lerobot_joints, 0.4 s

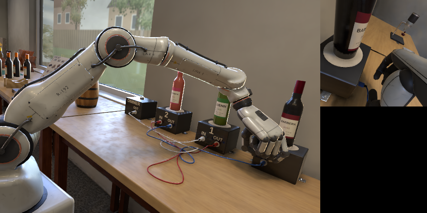R joints 34 36 67 -56 70 68, 635 -505 62, 16 -4 -99, -22 -98 0, 16, tips 21 41 154, 24 93 156, 9 63 96, -14 57 84, -31 58 75. Torso joints 339. Base. Camera -134 -574 348, 81 55 -21, 58 -80 13
{"j1.pos": 33.5, "j2.pos": 36.2, "j3.pos": 66.9, "j4.pos": -56.3, "j5.pos": 69.8, "j6.pos": 67.7, "grip.pos": 11, "thumb_x.pos": 21.1, "thumb_y.pos": 41.3, "thumb_z.pos": 154.5, "index_x.pos": 24.2, "index_y.pos": 93.4, "index_z.pos": 156.3, "middle_x.pos": 9.2, "middle_y.pos": 62.8, "middle_z.pos": 95.5, "ring_x.pos": -13.9, "ring_y.pos": 57.0, "ring_z.pos": 84.1, "little_x.pos": -31.3, "little_y.pos": 58.0, "little_z.pos": 75.1, "t1.pos": 338.9, "forward.pos": 0.0, "left.pos": 0.0, "turn_left.pos": 0.0}

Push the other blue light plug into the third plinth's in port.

{"j1.pos": 36.2, "j2.pos": 25.5, "j3.pos": 77.3, "j4.pos": -55.0, "j5.pos": 68.6, "j6.pos": 65.2, "grip.pos": 26, "thumb_x.pos": 18.5, "thumb_y.pos": 27.7, "thumb_z.pos": 164.0, "index_x.pos": 21.2, "index_y.pos": 107.2, "index_z.pos": 166.8, "middle_x.pos": 9.2, "middle_y.pos": 61.7, "middle_z.pos": 104.7, "ring_x.pos": -13.9, "ring_y.pos": 57.4, "ring_z.pos": 90.2, "little_x.pos": -30.3, "little_y.pos": 56.4, "little_z.pos": 83.8, "t1.pos": 338.8, "forward.pos": 0.1, "left.pos": 0.0, "turn_left.pos": 0.0}
